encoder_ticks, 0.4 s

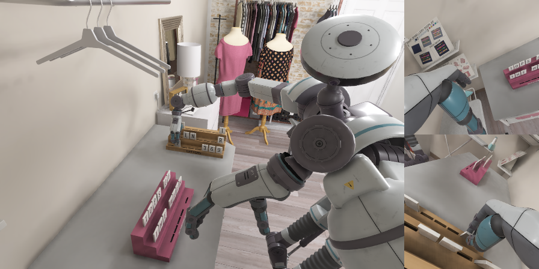R joints 96 67 -93 64 125 -68 -95, 678 -615 78, -2 -12 -99, 20 97 -12, 2, tips 21 45 153, 29 67 154, 6 68 154. L joints 33 79 30 140 84 -98 44, 459 380 495, -1 -1 -100, -100 1 1, 119, tips 21 14 152, 30 -130 154, 6 -130 154. Torso joints 459. Base. Camera 529 699 894, -1 -87 -50, -100 -2 5
3145,2815,994,2772,3468,1275,967,2,21,45,153,29,67,154,6,68,154,2427,2942,2385,3645,3008,935,2552,119,21,14,152,30,-130,154,6,-130,154,459,0,0,2048

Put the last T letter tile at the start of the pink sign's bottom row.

3184,2831,977,2798,3464,1262,991,0,22,58,148,29,57,151,6,63,152,2427,2941,2386,3645,3008,935,2551,119,21,13,152,30,-130,154,6,-130,154,459,0,0,2048
